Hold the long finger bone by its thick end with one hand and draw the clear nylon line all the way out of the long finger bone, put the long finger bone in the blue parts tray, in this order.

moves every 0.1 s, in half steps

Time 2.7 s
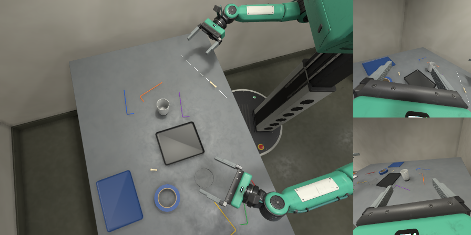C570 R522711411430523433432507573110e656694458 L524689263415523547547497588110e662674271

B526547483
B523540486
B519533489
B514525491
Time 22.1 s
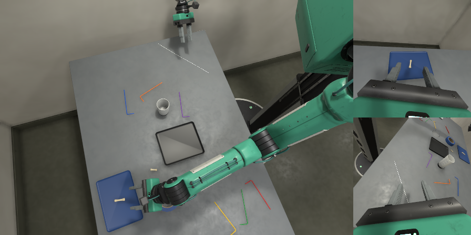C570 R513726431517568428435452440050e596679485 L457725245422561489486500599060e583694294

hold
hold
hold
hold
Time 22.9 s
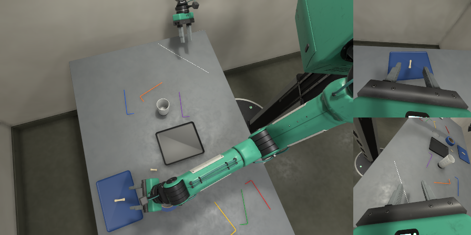C570 R513726431517568428435453440050e596679485 L457725245422561489486500599060e583694294

done
